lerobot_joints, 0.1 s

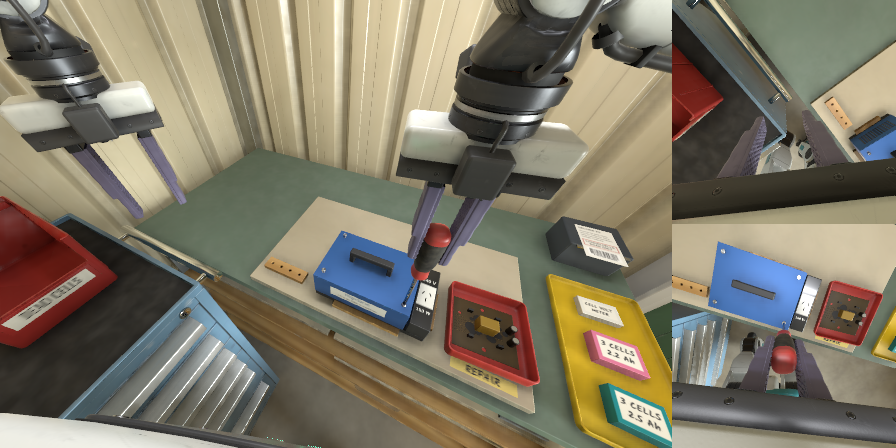R joints 110 30 -80 111 -66 101 -86, 354 -87 260, 0 0 -100, -15 -99 0, 29. L joints 119 67 -94 106 -73 108 83, 400 350 256, 0 0 -100, 68 -74 0, 53. Torso joints 377. Base. Head 8 45. Camera 150 11 498, 70 10 -71, 14 -99 0
{"right_j1.pos": 110.3, "right_j2.pos": 29.5, "right_j3.pos": -80.4, "right_j4.pos": 110.8, "right_j5.pos": -66.1, "right_j6.pos": 101.4, "right_j7.pos": -86.0, "right_grip.pos": 22, "left_j1.pos": 118.7, "left_j2.pos": 67.3, "left_j3.pos": -94.4, "left_j4.pos": 105.6, "left_j5.pos": -73.0, "left_j6.pos": 108.0, "left_j7.pos": 83.1, "left_grip.pos": 42, "t1.pos": 376.6, "forward.pos": 0.0, "left.pos": 0.0, "turn_left.pos": 0.0, "pan.pos": 7.9, "tilt.pos": 45.1}

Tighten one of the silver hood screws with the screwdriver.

{"right_j1.pos": 112.1, "right_j2.pos": 30.2, "right_j3.pos": -83.2, "right_j4.pos": 111.5, "right_j5.pos": -65.4, "right_j6.pos": 99.2, "right_j7.pos": -63.3, "right_grip.pos": 0, "left_j1.pos": 118.7, "left_j2.pos": 67.2, "left_j3.pos": -94.4, "left_j4.pos": 105.5, "left_j5.pos": -73.0, "left_j6.pos": 108.0, "left_j7.pos": 83.0, "left_grip.pos": 42, "t1.pos": 376.4, "forward.pos": 0.0, "left.pos": 0.0, "turn_left.pos": 0.0, "pan.pos": 7.9, "tilt.pos": 45.1}
